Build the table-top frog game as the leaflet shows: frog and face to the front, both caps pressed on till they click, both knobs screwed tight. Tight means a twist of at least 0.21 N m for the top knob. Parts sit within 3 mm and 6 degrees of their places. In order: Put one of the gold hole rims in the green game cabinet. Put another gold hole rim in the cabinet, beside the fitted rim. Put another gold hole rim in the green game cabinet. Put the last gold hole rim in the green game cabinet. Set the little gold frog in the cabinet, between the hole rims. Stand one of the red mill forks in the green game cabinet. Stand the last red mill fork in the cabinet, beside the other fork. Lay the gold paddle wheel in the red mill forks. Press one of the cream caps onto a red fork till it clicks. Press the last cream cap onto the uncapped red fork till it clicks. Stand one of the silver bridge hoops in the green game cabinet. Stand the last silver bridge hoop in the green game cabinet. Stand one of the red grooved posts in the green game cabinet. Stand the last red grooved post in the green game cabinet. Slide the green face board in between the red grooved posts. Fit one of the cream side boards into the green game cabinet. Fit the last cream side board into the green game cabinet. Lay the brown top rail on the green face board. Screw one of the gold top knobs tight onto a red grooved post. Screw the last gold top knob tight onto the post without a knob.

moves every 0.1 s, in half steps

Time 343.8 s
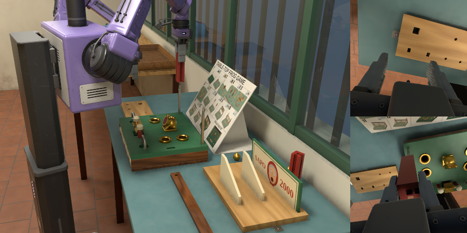C522 R506588610500600499526500404034e480505535 L449624675500600500532500405069e381520664

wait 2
R501500498
R501504498
R500508500
R498512499
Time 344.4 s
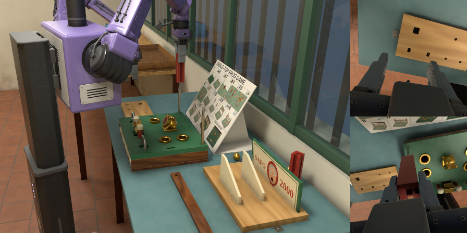C522 R506588610500600499526500404034e480506535 L449624675500600500532500405069e381520664

R498512499
R498516499
R498520499
R498526499
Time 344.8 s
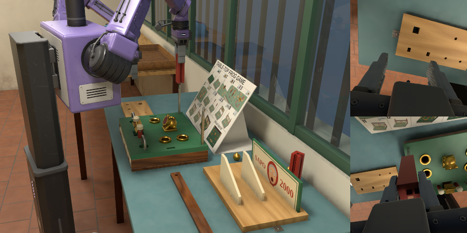C522 R505589610501600500526500403034e480505536 L449624674500600500532500405069e381520664

R502500501
hold
hold
R501500498500500500500
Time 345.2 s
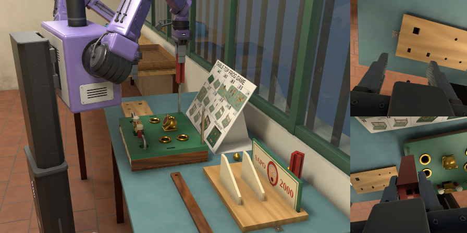C522 R506589611500600499526499404034e480506536 L449624675500600500532500405069e381520664

hold
hold
R500492500
R500486500
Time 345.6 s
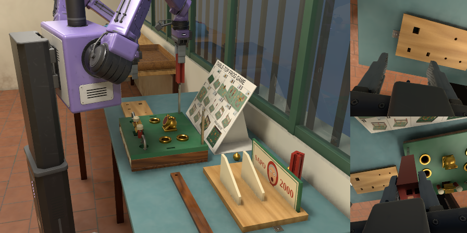C522 R506589610500600500526500404034e480505535 L449624675500600500532500405069e381520664

R500486500
hold
hold
hold
